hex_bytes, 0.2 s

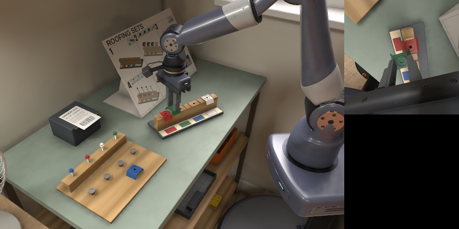R 10 559 777, -1 100 0, -60 0 80, 24. Base. Camera 672, 1 61 79, 100 -1 0

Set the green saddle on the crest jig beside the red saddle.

6638A483F80A811879D38800800800
